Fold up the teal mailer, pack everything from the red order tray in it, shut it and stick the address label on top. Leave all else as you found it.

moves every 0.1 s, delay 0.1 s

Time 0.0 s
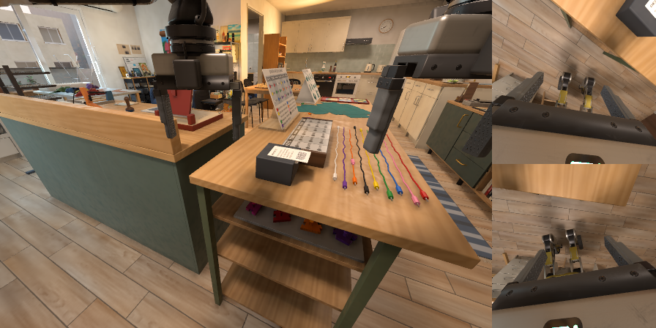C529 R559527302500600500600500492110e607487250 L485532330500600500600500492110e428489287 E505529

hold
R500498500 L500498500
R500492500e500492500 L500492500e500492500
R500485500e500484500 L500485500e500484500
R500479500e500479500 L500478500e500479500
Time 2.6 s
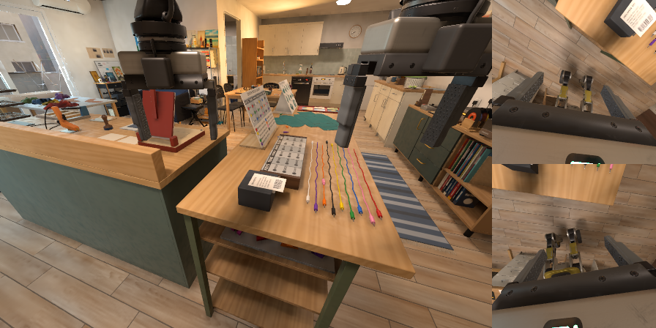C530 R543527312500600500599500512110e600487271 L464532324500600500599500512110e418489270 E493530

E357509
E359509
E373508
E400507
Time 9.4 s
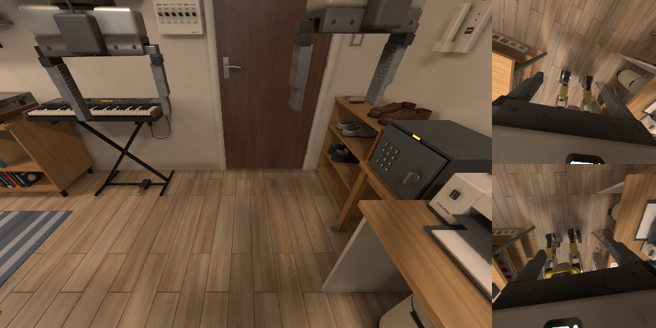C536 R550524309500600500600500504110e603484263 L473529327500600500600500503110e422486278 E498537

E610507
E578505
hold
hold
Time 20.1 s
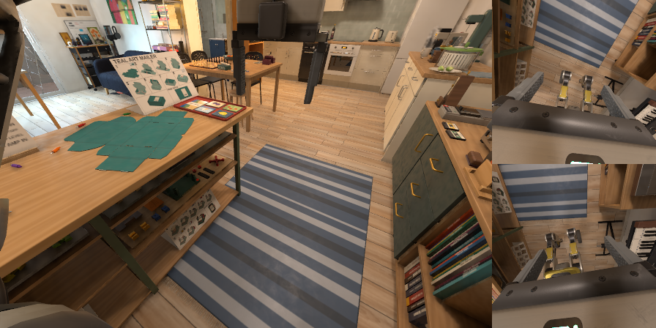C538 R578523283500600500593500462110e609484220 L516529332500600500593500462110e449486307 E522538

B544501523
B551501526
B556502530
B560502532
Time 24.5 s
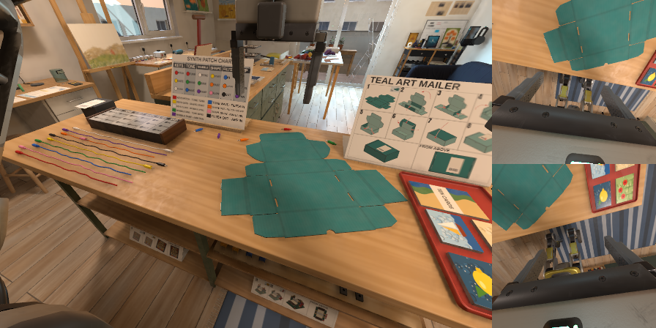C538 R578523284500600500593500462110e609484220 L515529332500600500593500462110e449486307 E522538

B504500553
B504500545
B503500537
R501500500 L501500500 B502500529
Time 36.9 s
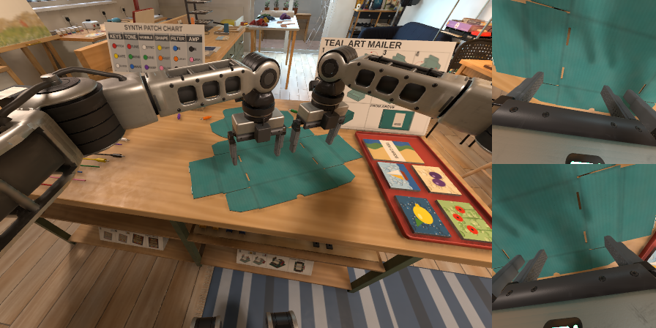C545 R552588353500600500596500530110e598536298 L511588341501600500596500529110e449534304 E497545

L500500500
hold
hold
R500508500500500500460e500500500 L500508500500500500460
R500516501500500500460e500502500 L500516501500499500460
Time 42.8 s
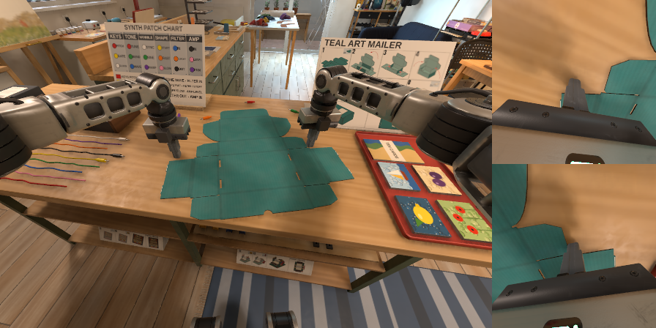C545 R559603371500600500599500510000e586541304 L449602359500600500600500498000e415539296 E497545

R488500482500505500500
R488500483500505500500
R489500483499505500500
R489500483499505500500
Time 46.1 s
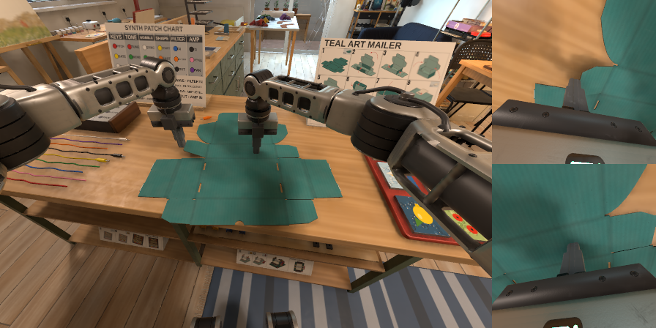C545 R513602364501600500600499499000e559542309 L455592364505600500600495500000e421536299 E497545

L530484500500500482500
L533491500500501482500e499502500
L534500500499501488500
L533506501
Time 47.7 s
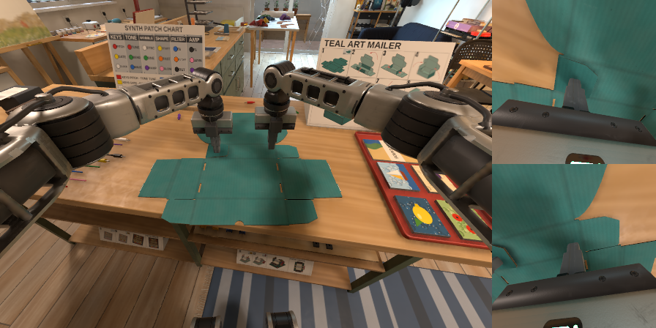C545 R527597364500600500600500499000e571540308 L480601364500600500600500500000e442540304 E497545

R552501500
R549504500
R532513501
R512521501
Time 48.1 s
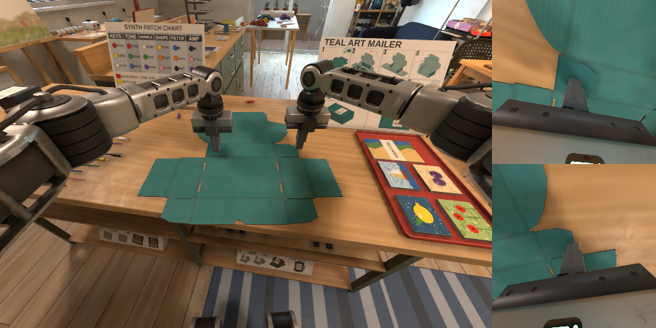C545 R549598364500600500600500499000e589540303 L480600364500600500600500500000e441539304 E497545

R497516501
R490505501
R490495501
R490488500
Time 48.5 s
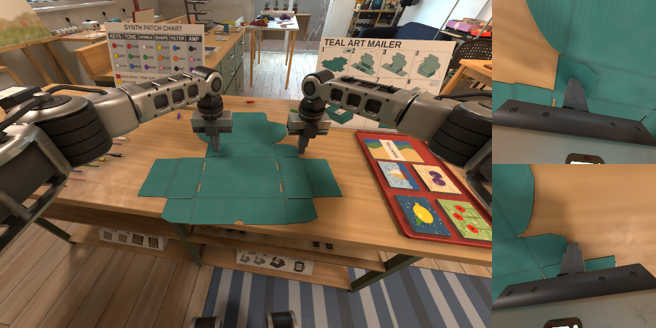C545 R549601364502600500600498498000e587541304 L480600364500600500600500500000e441539304 E497545

R488479500500499503500
R485475500500499506500
R480475501500499511500
R475478501500500515500
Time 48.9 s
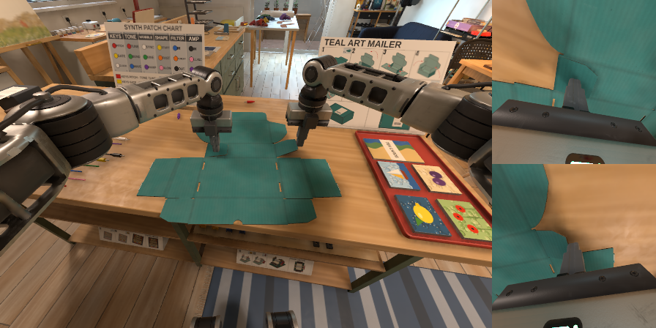C545 R545591364494600500600506499000e588538304 L480600364499600500600501500000e441539304 E497545

R470484501500500517500e502498499
R468491501500500517500
R468496501500500512500
R468503500
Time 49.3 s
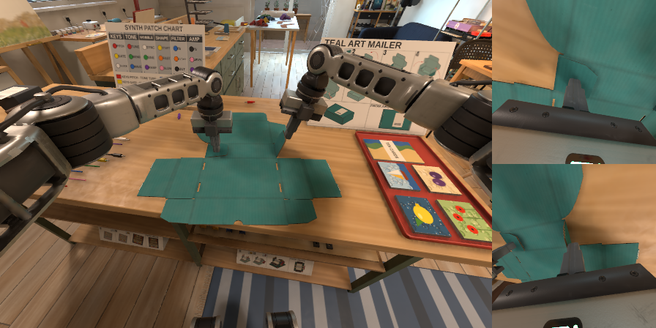C545 R532587364473596500596527499000e587539304 L480600364500600500600500500000e441540304 E497545

R469512501500500495500
R474520501500500487500
R481524501500500483500
R488526501500500483500
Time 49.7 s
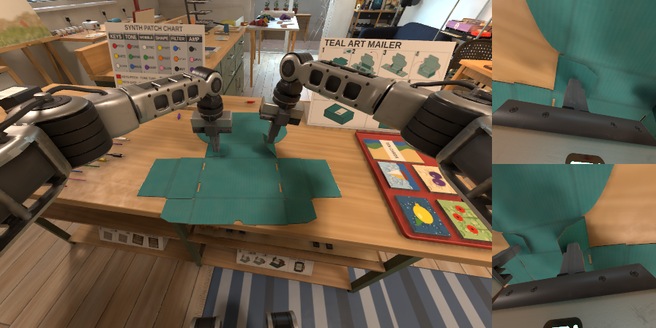C545 R521594364487599500599513499000e574540308 L480600364500600500600500500000e442540304 E497545

R495524501500500488500
R500517500500500493500 L499504500
R510493501 L491488500
R520472500 L480471499500500500500e478481498
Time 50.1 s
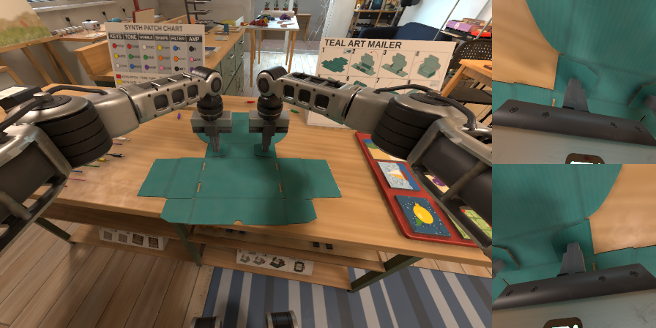C545 R520600364500600500600500499000e567541309 L480600364500600500600500500000e441539303 E497545

R534471498500500500500e530483497 L466470498
R540484492 L460483492
R526495477 L474495476
R508501458 L496500457
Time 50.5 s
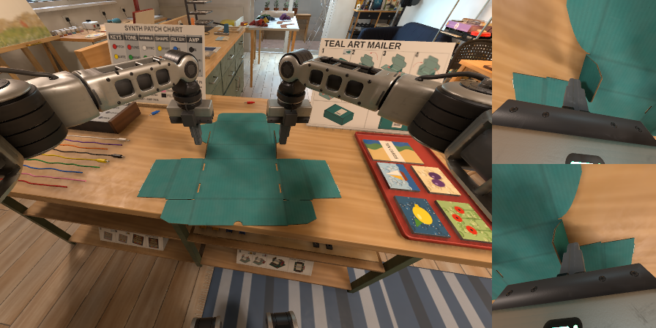C545 R535591359500600500600500499000e583537305 L465591359500600500600500500000e424533299 E497545

R504501450 L512500449
R510501450e537500482 L519501450
R516502452e535498481 L523502452
R519502452 L525502453
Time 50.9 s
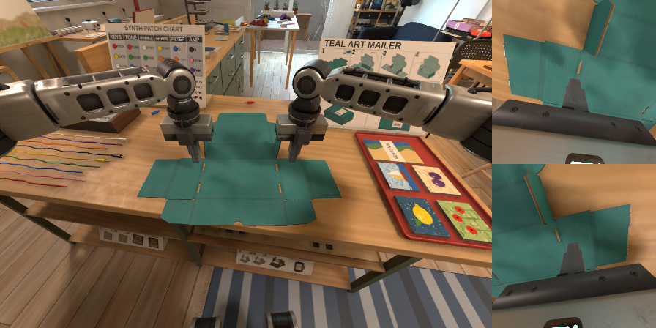C545 R539591338500600501600500499000e599537298 L472591338500600501600500500000e414534295 E497545

R521502452 L527501453
R521502453 L528501453e504500502
R521502453 L527502453e508500504
R520502456 L525502457e509498505
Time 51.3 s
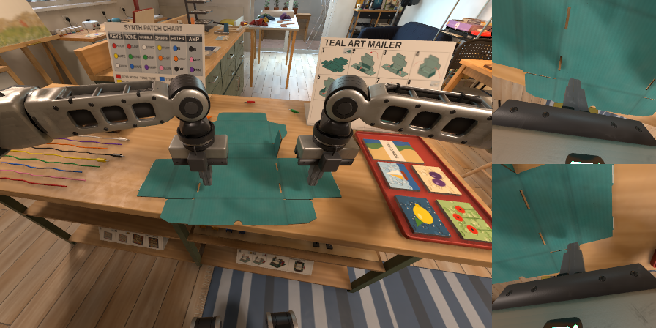C545 R548592317500600501600500499000e613537286 L483592317500600501600500500000e415534296 E497545

R513502473 L515502473e509499504
R504501491 L506500491e504500502
hold
hold
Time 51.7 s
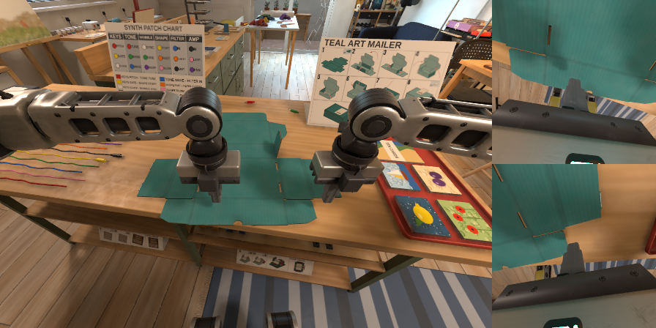C545 R551592310500600500600500499000e617537282 L487591310500600500600500500000e417533297 E497545

hold
hold
R498516500 L499517500
R497530500 L498532501
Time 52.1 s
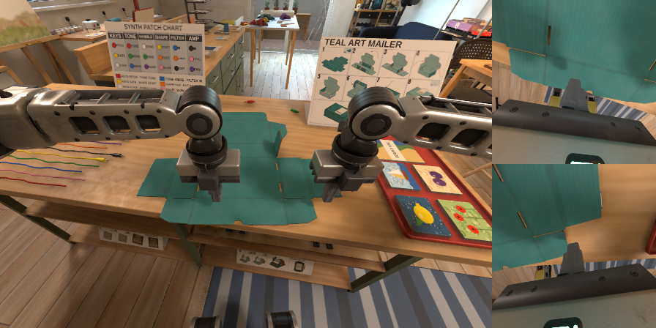C545 R550594310500600500600500499000e617538282 L487594311500600500600500500000e417535297 E497545

R497528500 L498530501
R497516500 L500518500
R493507500 L500508500
R490502500
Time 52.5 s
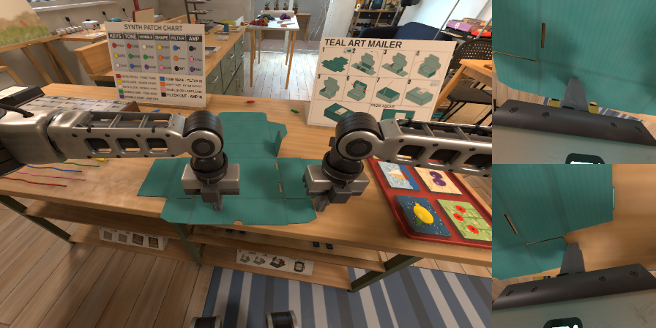C545 R549602311500600500600500499000e615542284 L487601311500600501600500500000e417539297 E497545

R491495500
R491488500
R488479501500500503500
R485474501500500506500e498489503
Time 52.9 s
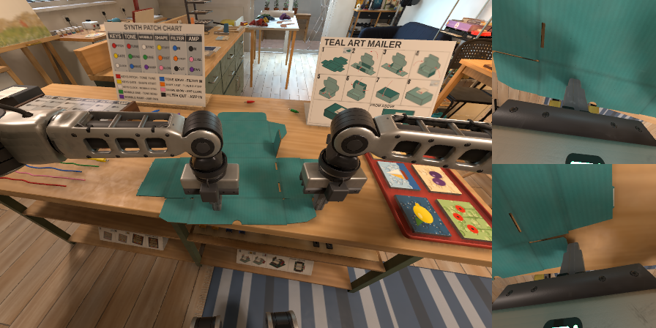C545 R547597310501600500600499498000e614540286 L486601311499600500600501500000e416539297 E497545

R480475501500500511500e502491499
R476478500501499516500e506495494
R471484500500499519500
R467490500500500518500 L502506499
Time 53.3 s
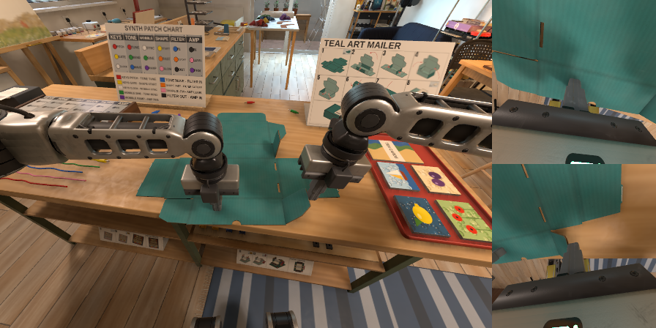C545 R539588311482598500598518499000e615538284 L486602311499600501600501500000e416539297 E497545

R466498501500500512500
R468502501
R471511501500500495500
R474519501500500487500
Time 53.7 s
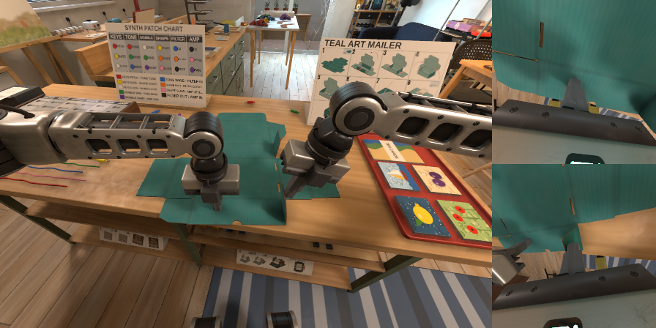C545 R525589311476597500597524499000e608540291 L487602311499600501600501500000e417539297 E497545

R481524501500500484500
R489525501500500484500
R495523500500500488500e474502514
R498518500500500493500 L501504499
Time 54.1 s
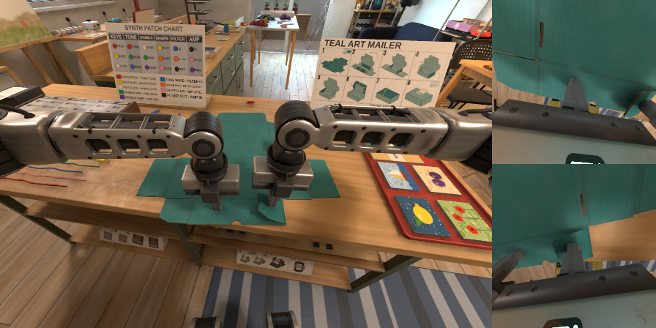C545 R519599311497600500600503499000e592542301 L487602311499600501600501500000e417539297 E497545

R500511501500500497500 L496494499
R501507501 L488483499
R501507501 L471484501
L456493501
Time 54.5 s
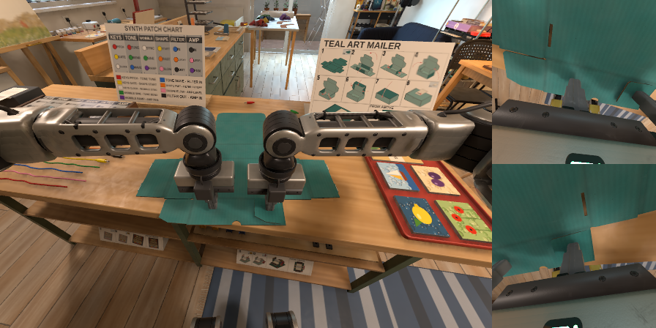C545 R519601311500600500600500499000e590542302 L480597311500600501600500500000e411537294 E497545

L448499501
L447501501
L447502501
L451504500
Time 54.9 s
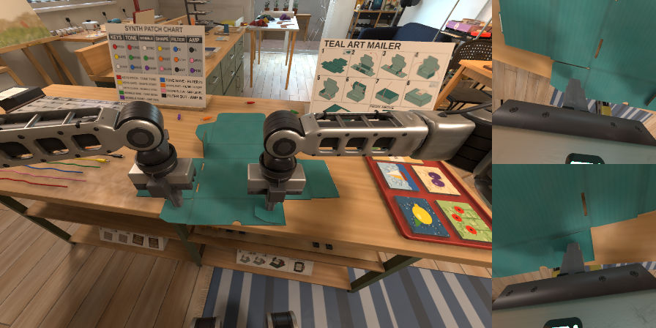C545 R519601311500600500600500499000e590542302 L458597311500600501600500500000e393537280 E497545

L468512500
L488520501e496505494
L503516502e504502505
L510504501
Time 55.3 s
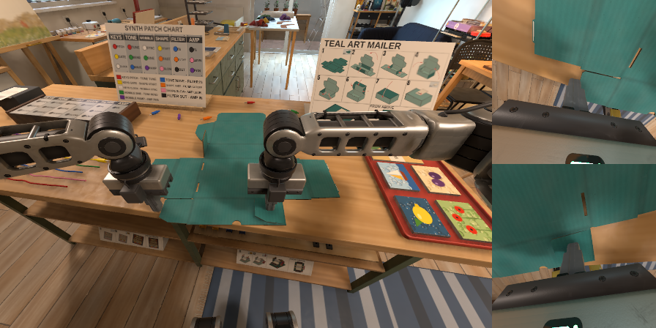C545 R519601311500600500600500499000e590542302 L450603311499600500600501500000e389537274 E497545

L511495501
L511488501
L512479501500501497500
L516474500500501494500
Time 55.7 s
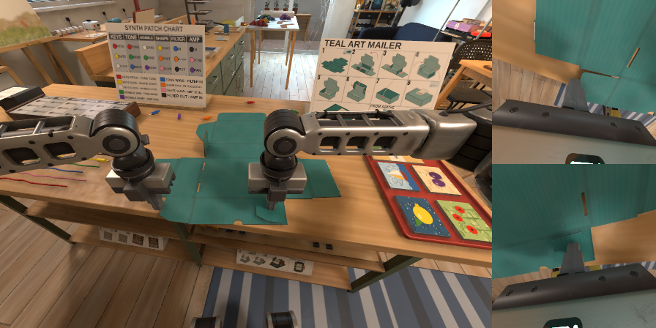C545 R519601311501600500600499499000e591542302 L452598311499600500600501500000e390536276 E497545

L521475501500500489500
L525478501500500484500
L530484501500500481500
L534491501500500482500
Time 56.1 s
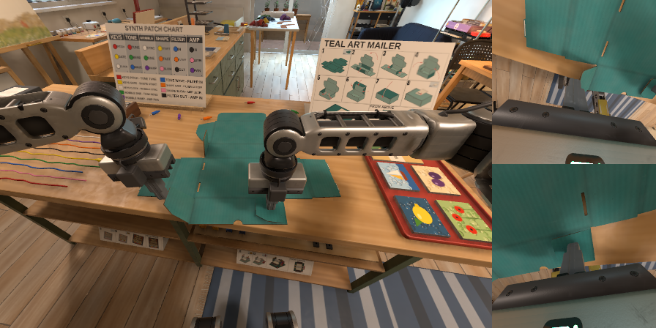C545 R519601311501600501600499499000e591542302 L460587311517598500598483500000e389534274 E497545

L535500500500500488500
L534508501
L531519501500500505500e526501529
L527521501500500512500
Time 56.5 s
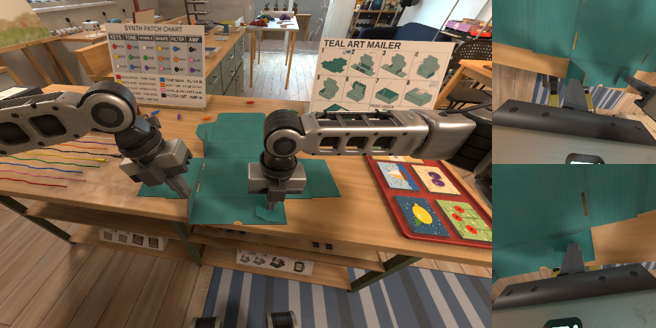C545 R519601311501600500600499499000e591542302 L474589311524597500597476500000e395536281 E497545

L519523500500500516500
L512525500500500516500
L506523500500500512500
R500504500 L500515501500500507500
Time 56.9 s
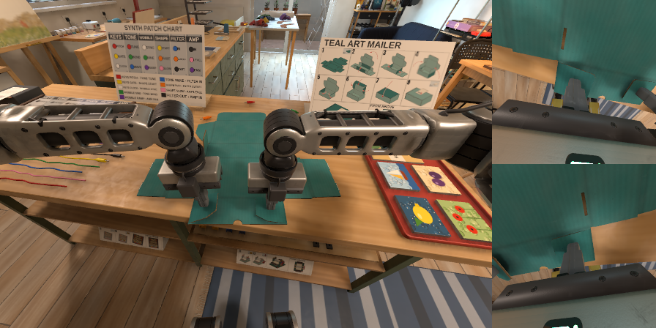C545 R519601311500600500600500499000e590542302 L480599311503600500600497499000e409536293 E497545

R508489499 L489492501500500503500
R519472500 L478471501
R532471501 L467470500502500500500
R539483504 L462479497504500500500
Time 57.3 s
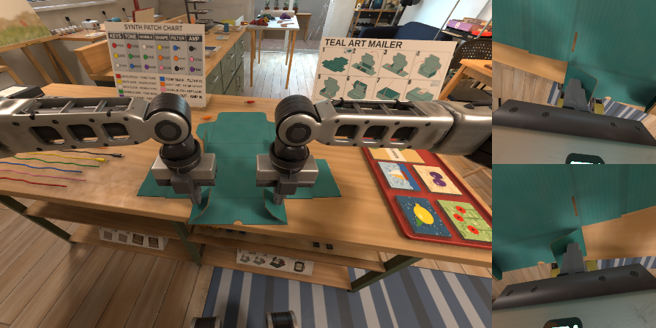C545 R527592311500600500600500499000e598538298 L471591311500600501600500500000e403532288 E497545

R527492522 L476479493509500500500
R508495541e496494503 L496473489514500500500
R496499550e483495512 L512479486517500500500
R491502550e476498515 L518490486517500500500e511490508
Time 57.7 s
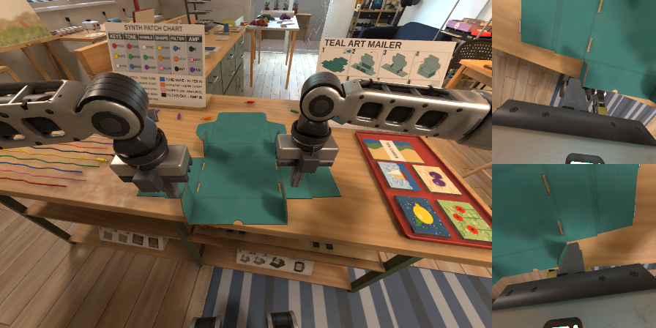C545 R534590323500600500600500499000e602536296 L466582307500599517600500500000e396529282 E497545

R488504550 L514497491511500500500e509492508
R487506546
R490505529
hold
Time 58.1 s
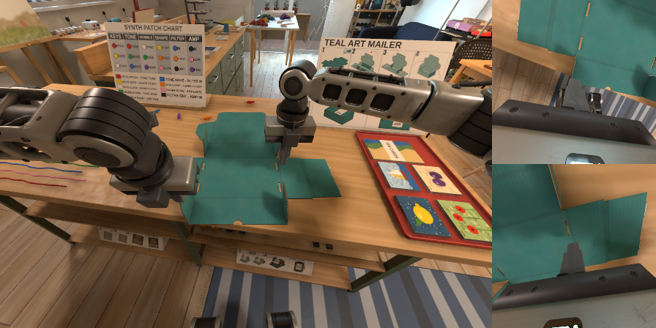C545 R529591343500600499600500499000e589536303 L471581304500596529600500500000e399526284 E497545

hold
hold
R500501501
hold
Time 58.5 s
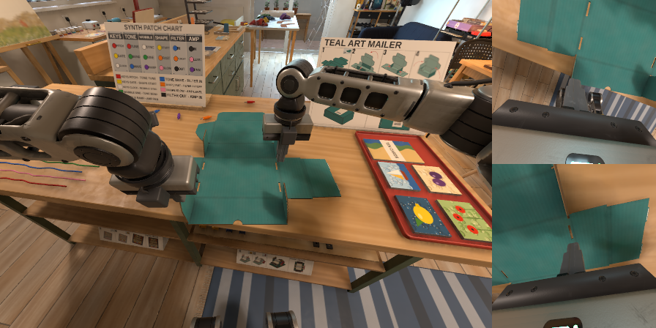C545 R528591343500600500600500499000e589536303 L471581304500596529600500500000e399526284 E497545

R500502500500500500540 L500501500500500500540
R500512500500500500540 L500502500500500500540
R499522501500500500540 L500504502500500501526
R500524501500500500540 L500510504
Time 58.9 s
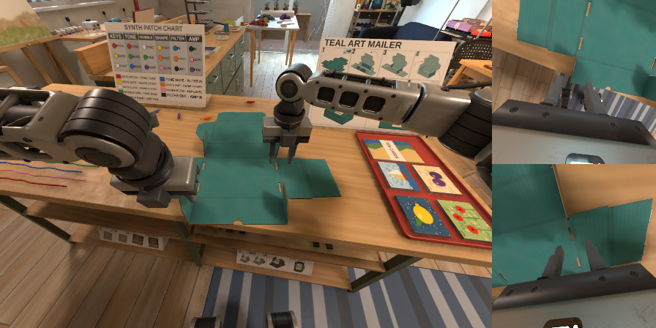C545 R528596343500600500600500499052e588539303 L471582305500596529600500500045e399526285 E497545

R500520501500500500540 L500516505500500500500
R500518500500500500524 L500519505
R499516500 L500517505
R500513500 L500511504
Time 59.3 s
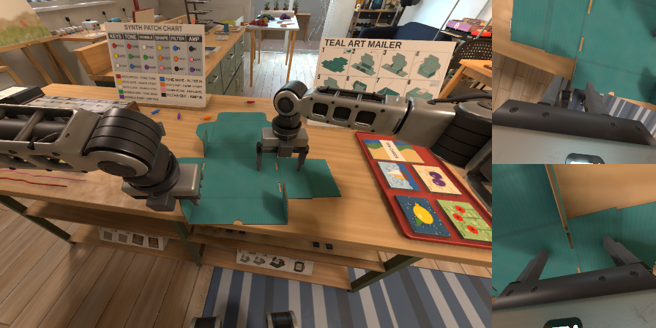C545 R528602344500600500600500499105e588542303 L471588307500596529600500500045e399529285 E497545

hold
hold
hold
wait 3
L500501503
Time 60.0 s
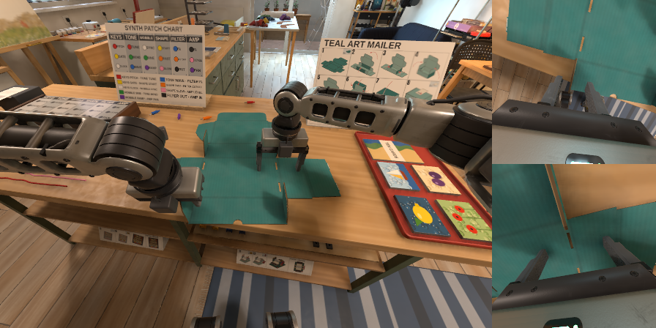C545 R528602344500600500600500499105e588542304 L471590307500596530600500500045e399531286 E497545

hold
hold
hold
L500500501500500500497
hold
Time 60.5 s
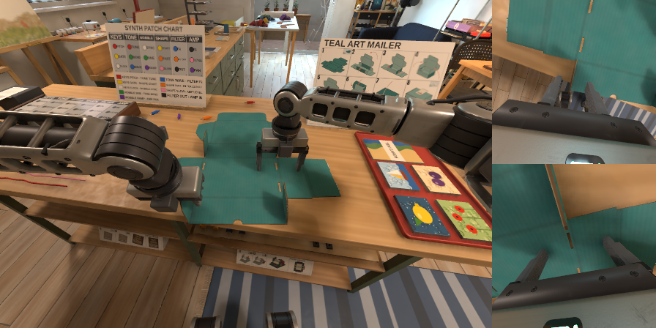C545 R528602344500600500600500499105e588542304 L471590308500596530600500500045e399531286 E497545

L500500501500500500497
hold
L500501502499500500497
hold
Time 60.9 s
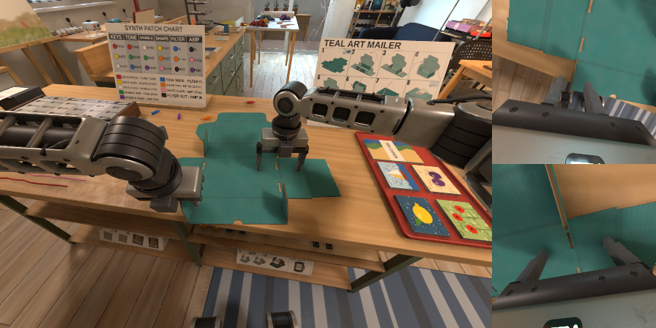C545 R528602344500600500600500499105e588542304 L471590308500595530600500500035e399531286 E497545

L500501501500500500497
hold
L500501501500500500497
hold
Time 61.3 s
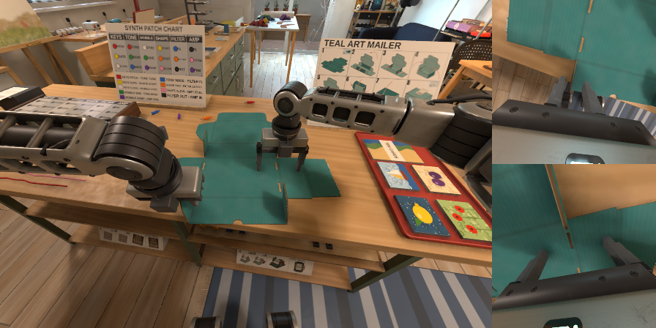C545 R528602344500600500600500499105e588542304 L471590308500595530600500500029e399531286 E497545

L500501502499500500497
hold
L500500501500500500497
hold
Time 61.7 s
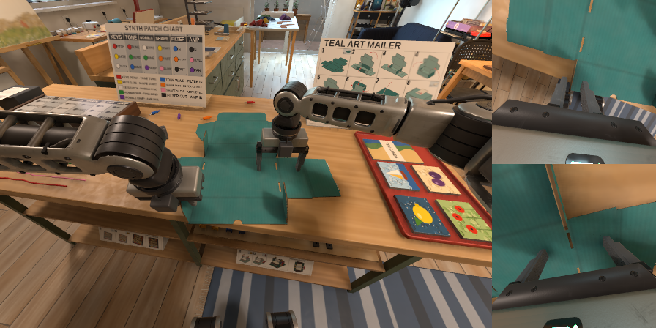C545 R528602344500600500600500499105e588542304 L471590308500596529600500500023e399531286 E497545

L500501502500500500497
L500501502
L500501501500500500497
hold
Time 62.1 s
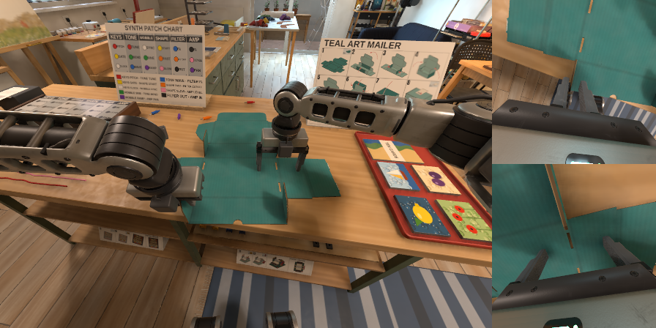C545 R528602344500600500600500499105e588542304 L471590308500596530600500500017e399531286 E497545

L500501501499500500497
hold
L500501502500500500497
hold
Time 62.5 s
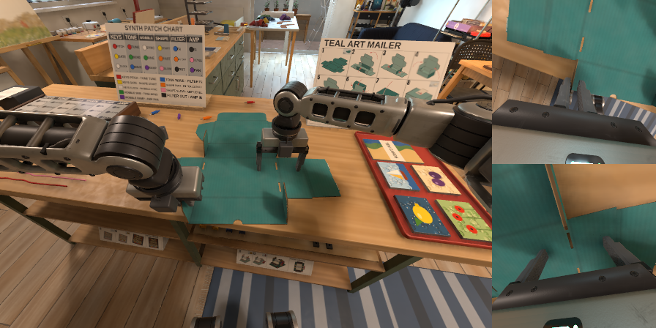C545 R528602344500600500600500499105e588542304 L471590308500596529600500500014e399531286 E497545

L500501501500500500497
hold
L500501501500500500497
hold
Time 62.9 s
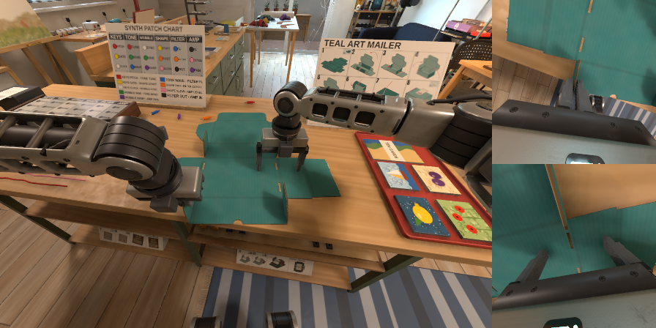C545 R528602344500600500600500499105e588542304 L471590308500595530600500500002e399531286 E497545

hold
hold
L500499505496500500500
L500495511489500500500
L500493516484499500500
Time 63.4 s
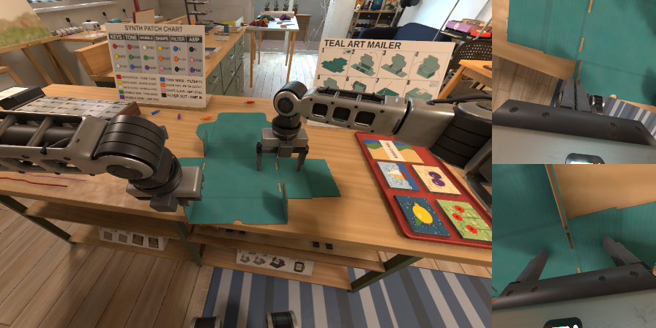C545 R528602344500600501600500499105e588542304 L471589308500597525600500499002e400530286 E497545

L501493518483499500500
L501493520484499500500
L502494521484499499500
L503496522485499499500
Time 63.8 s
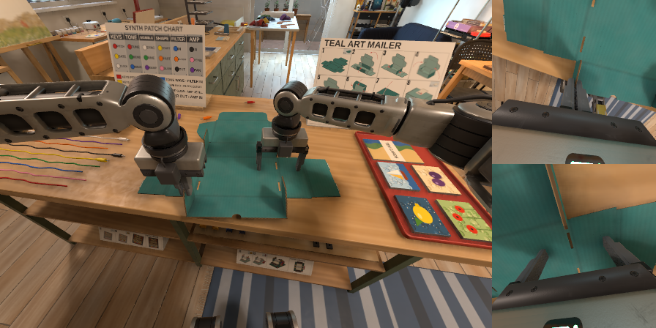C545 R528602345500600501600500497105e588542304 L470587314499600498600501499002e405530290 E497545

L503498522485499499500
L503501523485498499500e521502513
L503504523485498499500e523504513
L503507522486498499507e526508513
